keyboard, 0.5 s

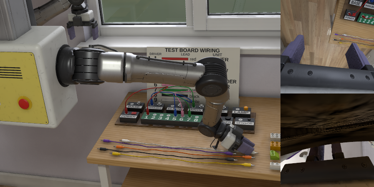R 323 951 1356, 80 54 -26, 30 0 95, 19. L -291 575 1723, 0 100 0, 96 0 -27, 94. Base. Camera 974, -4 45 89, 100 9 0

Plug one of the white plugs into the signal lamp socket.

R> r2 x19
